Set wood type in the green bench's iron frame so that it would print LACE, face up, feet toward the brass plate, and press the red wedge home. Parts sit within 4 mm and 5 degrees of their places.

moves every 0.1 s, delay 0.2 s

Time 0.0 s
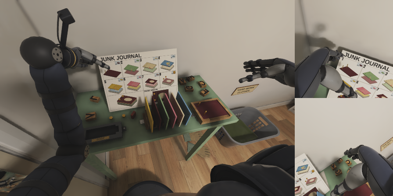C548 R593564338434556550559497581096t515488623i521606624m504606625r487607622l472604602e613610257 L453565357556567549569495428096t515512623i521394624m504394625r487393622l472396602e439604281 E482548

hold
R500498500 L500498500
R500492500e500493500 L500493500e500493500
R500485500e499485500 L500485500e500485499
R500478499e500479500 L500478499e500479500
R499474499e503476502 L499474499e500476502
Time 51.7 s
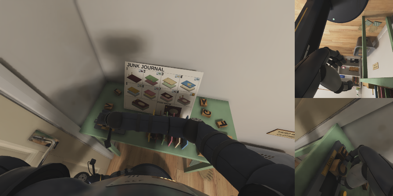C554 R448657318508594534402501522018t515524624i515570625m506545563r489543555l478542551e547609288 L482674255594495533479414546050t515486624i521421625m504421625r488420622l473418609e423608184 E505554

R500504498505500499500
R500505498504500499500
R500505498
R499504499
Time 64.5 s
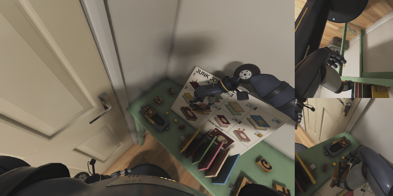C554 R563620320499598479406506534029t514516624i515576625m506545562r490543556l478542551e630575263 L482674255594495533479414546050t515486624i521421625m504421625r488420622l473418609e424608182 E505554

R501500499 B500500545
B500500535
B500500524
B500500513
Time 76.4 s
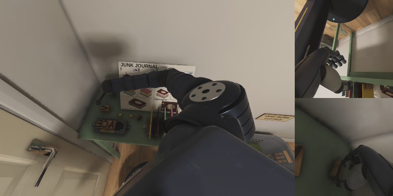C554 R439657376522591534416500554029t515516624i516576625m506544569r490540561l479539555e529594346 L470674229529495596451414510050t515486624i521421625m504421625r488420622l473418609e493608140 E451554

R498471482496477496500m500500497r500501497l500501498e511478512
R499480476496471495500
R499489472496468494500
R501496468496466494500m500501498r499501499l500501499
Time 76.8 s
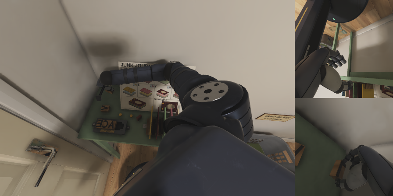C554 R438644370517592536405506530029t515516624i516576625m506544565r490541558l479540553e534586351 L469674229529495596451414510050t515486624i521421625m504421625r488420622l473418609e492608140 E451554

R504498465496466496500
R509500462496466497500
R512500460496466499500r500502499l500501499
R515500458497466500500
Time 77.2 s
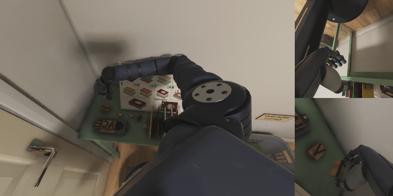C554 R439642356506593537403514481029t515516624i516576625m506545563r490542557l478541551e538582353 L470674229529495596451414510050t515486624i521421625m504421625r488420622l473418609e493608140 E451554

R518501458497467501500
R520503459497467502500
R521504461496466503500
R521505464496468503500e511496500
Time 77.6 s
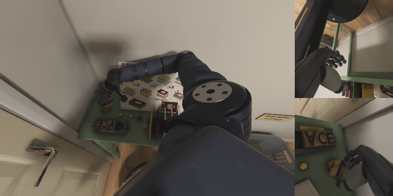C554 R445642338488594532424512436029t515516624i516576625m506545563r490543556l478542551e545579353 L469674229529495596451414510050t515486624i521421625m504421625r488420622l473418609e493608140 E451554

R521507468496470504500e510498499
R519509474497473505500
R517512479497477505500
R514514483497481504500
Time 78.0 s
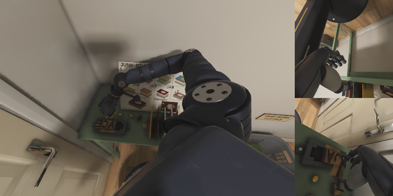C554 R453644323470594518460505409029t515516624i516576625m506545563r490543556l478542551e550578352 L470674229529495596451414510050t515486624i521421625m504421625r488420622l473418609e493608140 E451554

R511517487498485503500
R508514492499490502500
R504507497
R501502499
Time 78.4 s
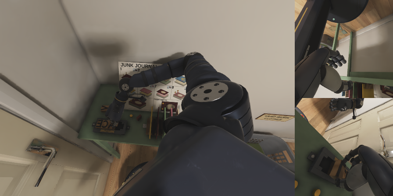C554 R458650316462592507484501401029t515516624i516576625m506545563r490543556l478542551e551582351 L469674229529495596451414510050t515486624i521421625m504421625r488420622l473418609e492608140 E451554

hold
hold
R500502499499498495500
R500504498498496491500
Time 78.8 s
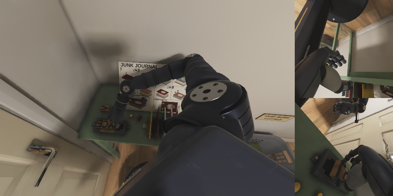C554 R459651316461592506486500401029t515516624i516576625m506545563r490543556l478542551e551582351 L469674229529495596451414510050t515486624i521421625m504421625r488420622l473418609e492608140 E451554

R499505498498497491500
R499505499499499494500
R499503500
R499502500500500501500
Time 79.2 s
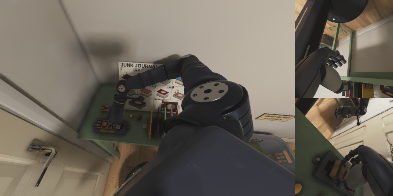C554 R459653315471596502490499401029t515516624i516576625m506545563r490543556l478542551e546583351 L470674229529495596451414510050t515486624i521421625m504421625r488420622l473418609e493608140 E451554

R500501499502500506500
R501503499505500509500
R503505499506500508500
R503506498505500506500
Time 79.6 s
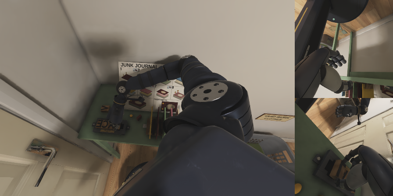C554 R459654315465594505490502401029t515516624i516576625m506545563r490543556l478542551e548584351 L470674229529495596451414510050t515486624i521421625m504421625r488420622l473418609e493608140 E451554

R501504497
R500503498
R499502498
R500501499498500500500
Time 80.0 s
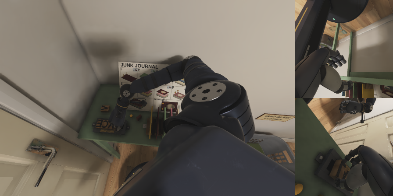C554 R459656314460591509490506401029t515516624i516576625m506545563r490543556l478542551e550584350 L469674229529495596451414510050t515486624i521421625m504421625r488420622l473418609e492608140 E451554

R501502500496500501500
R501504501495500501500
R500505501496500500500
R499505501
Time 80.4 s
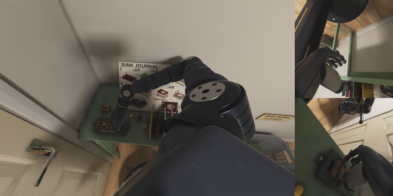C554 R459657314459591505490501401030t515516624i516576625m506545563r490543556l478542551e550585350 L469674229529495596451414510050t515486624i521421625m504421625r488420622l473418609e492608140 E451554

R499504501t502519497
R500503500
hold
hold
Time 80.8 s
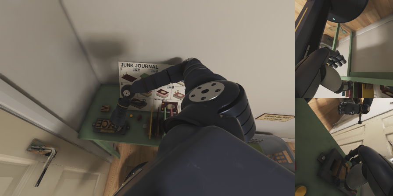C554 R459659314460591504490499401030t515516624i516576625m506545563r490543556l478542551e550586349 L469674229529495596451414510050t515486624i521421625m504421625r488420622l473418609e492608140 E451554

R500501500t501509499i500491499
R500502500t501500500i501500500
R500501500t500498500i500501500
R500500501t500497500i500503500
R501494501499501500500t500497500i500504500
R502487501498502499500t500495500i500506500m500499503r500499502l500499501e503490504
R507480501497505497500t500497500m500499506r500498505l501498505
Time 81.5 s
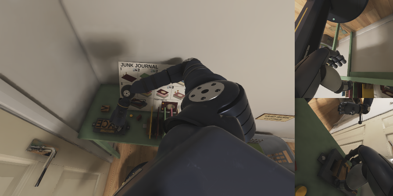C554 R459658314460591503489499401034t515513624i515579626m506545563r490543556l478542551e551586349 L470674229529495596451414510050t515486624i521421625m504421625r488420622l473418609e493608140 E451554

R512478503496508495500m500500507r500499504l500499504
R519481505493512492500m500500506r500498506l501498504
R523486508490516489500m500500505r500499505l500499504
R523492512489518486500m500500504l501499504
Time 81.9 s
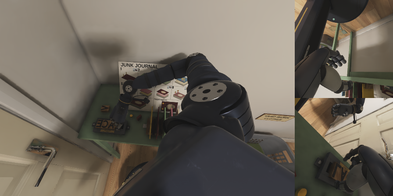C554 R465650316467594502477494403039t515510624i515584626m506544570r490542561l478540555e556579351 L470674229529495596451414510050t515486624i521421625m504421625r488420622l473418609e493608140 E451554

R522497515488517484500r500500502
R520498515490516483500r500500502
R520498514493514483500l500500501
R520499511495512485500
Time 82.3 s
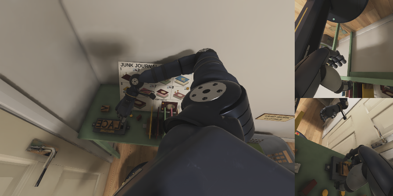C554 R475648321488599492451487414039t515509624i515584626m506544574r490541565l479539559e563575350 L469674229529495596451414510050t515486624i521421625m504421625r488420622l473418609e492608140 E451554

R519500510497511487500
R517502508499509489500
R513505506499507491500
R507504503499504495500
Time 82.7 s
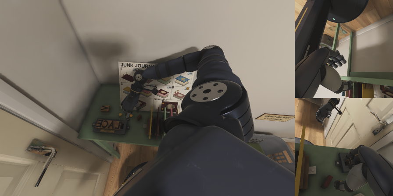C554 R484648325506599487436494424039t515509624i515584626m506544574r490541566l478539560e566571350 L469674229529495596451414510050t515486624i521421625m504421625r488420622l473418609e492608140 E451554

R502502501
hold
hold
R505505503500503497500t500504500i500496500
R509511506500506495500t500505500i500495500
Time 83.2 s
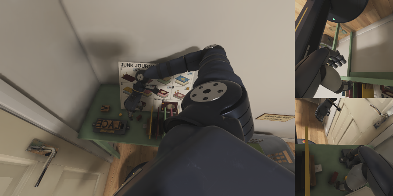C554 R486649326510599486433496426039t515509624i515584626m506544574r490541566l478539560e567571349 L469674229529495596451414510050t515486624i521421625m504421625r488420622l473418609e493608140 E451554

R508515506500505496500
R505517503500502498500t500504500i500495500
R501516500t500503500i500495500
R500512500t500503500
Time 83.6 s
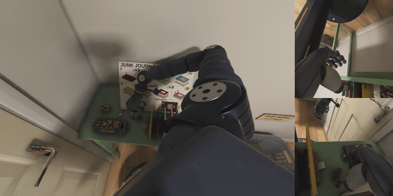C554 R489654328514598485428500430033t515514624i515579626m506544574r490541566l478539560e567572349 L469674229529495596451414510050t515486624i521421625m504421625r488420622l473418609e492608140 E451554

R500507500t500504500
Ri500495500
R500500500i500499500
hold
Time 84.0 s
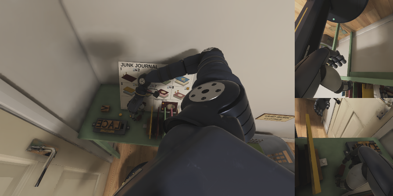C554 R489658328514598485428500430026t515518624i515575626m506544574r490541566l478539560e566574349 L470674229529495596451414510050t515486624i521421625m504421625r488420622l473418609e493608140 E451554

hold
hold
Rt500504500i500495500
hold
Rt500504500i500494500
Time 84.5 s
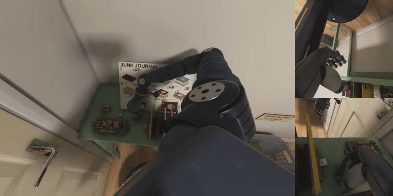C554 R489658328514598485428500430024t515520624i515573626m506544574r490541566l478539560e566574349 L470674229529495596451414510050t515486624i521421625m504421625r488420622l473418609e493608140 E451554

Rt500504500i500494500
Rt500504500i500494500
Rt500502499i500497499
Rt501509498i501491497m500500498r500500498l500500499
Rt501515496i502485495m500500497r500500497l501500497
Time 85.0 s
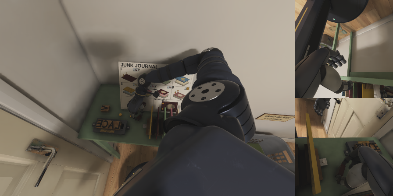C554 R489658328514598485428500430017t515523625i515567626m506544574r490541566l478539560e566574349 L469674229529495596451414510050t515486624i521421625m504421625r488420622l473418609e493608140 E451554

R500496500t501518496i502484495m500500497
R500488500500499500500i502484495m500500497r500500497l501501497
R497479499501496499500m500500497r500500497l501501497
R493473496501492499500m500500497e493491505
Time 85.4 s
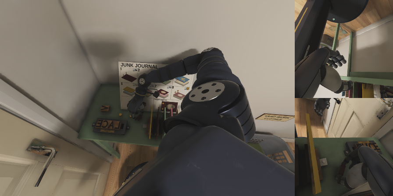C554 R489657328514598485429500430016t515524624i515566625m506544571r490541563l479539557e566573349 L469674229529495596451414510050t515486624i521421625m504421625r488420622l473418609e493608140 E451554

R485473492501485499500m500500497r500500497l500500498
R476479487501478498500
R470487483500475497500m500500497r500501497l500500498
R466493479499476498500
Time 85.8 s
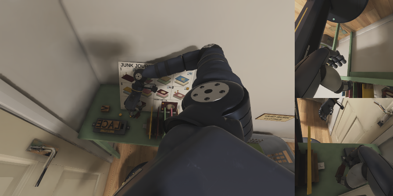C554 R485647326518598489441502419016t515525624i515566625m507544567r490541560l479540554e558573352 L469674229529495596451413510050t515486624i521421625m504421625r488420622l473418609e492608140 E451554

R468498479499478500500m500500497r500501498l500501498
R473502481499480501500
R479508486499483501500m500501498r499501498l500501499
R484515491499488501500
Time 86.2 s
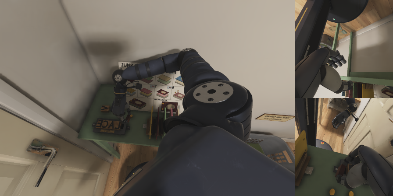C554 R472644318522597496472502404016t515525624i515566625m507544564r490542557l479540552e538579353 L470674229529495596451414510050t515486624i521421625m504421625r488420622l473418609e493608140 E451554

R490514495499493501500
R496508498500497501500e492501499
hold
hold
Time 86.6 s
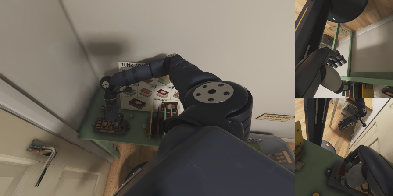C554 R466649314521598498488500401016t515525624i515566625m507545563r490542556l478541551e529583352 L470674229529495596451414510050t515486624i521421625m504421625r488420622l473418609e493608140 E451554

hold
R500503498504499500500
R500506496508498500500
R499506496509499500500
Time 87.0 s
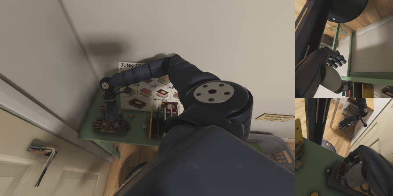C554 R465650314521598499488501401016t515525624i515566625m507545563r490542556l478541551e529582352 L469674229529495596451414510050t515486624i521421625m504421625r488420622l473418609e492608140 E451554

R498506497508500500500
R498505498
R498504499
R498504500
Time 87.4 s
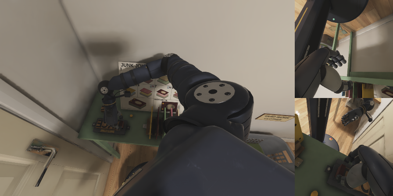C554 R465653313521597511490513401016t515525624i515566625m507545563r490542556l478541551e527583352 L469674229529495596451414510050t515486624i521421625m504421625r488420622l473418609e492608140 E451554

R499503499
R500502498
R500501498
R500502499498500500500
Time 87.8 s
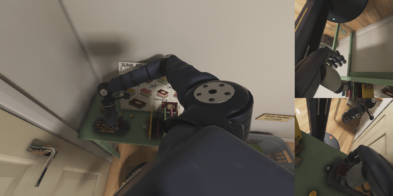C554 R464654313521597511489513401016t515525624i515566625m507545563r490542556l478541551e526583351 L470674229529495596451414510050t515486624i521421625m504421625r488420622l473418609e492608140 E451554

R500503502495500500500
R501506504492500500500
R502508504491500501500
R502507502494500501500
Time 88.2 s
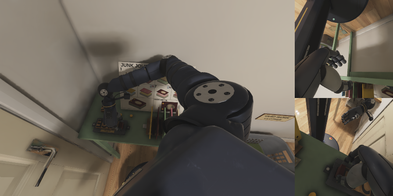C554 R464655313521598506489509401016t515524624i515566625m507545563r490542556l478541551e527585351 L469674229529495596451414510050t515486624i521421625m504421625r488420622l473418609e492608140 E451554

hold
R500500500
hold
Rt501514497i502489497r500501500l500501500
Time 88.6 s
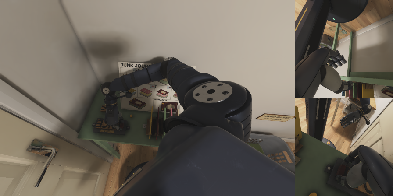C554 R465657313520598499489501401016t515524624i515565625m507545563r490542556l478541551e528586350 L469674229529495596451414510050t515486624i521421625m504421625r488420622l473418609e492608140 E451554

Rt500505499i500496499r500501500l500501500
R500501500t500499500i500501500r500499500l500499500
R500500500t500498500i500502500r500499500l500499500
R500499500t500497500i500503500
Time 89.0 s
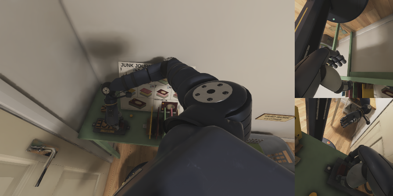C554 R465657314520598499489501401018t515523624i515567625m507545563r490543556l478542551e528586350 L469674229529495596451414510050t515486624i521421625m504421625r488420622l473418609e492608140 E451554

R500494500t500496500i500504500
R500490501i500505500m500499505r500500503l501500503
R501489505499500499500t500498500m500499506r500499504l501499503
R501490510m500500506r500499507l501499506
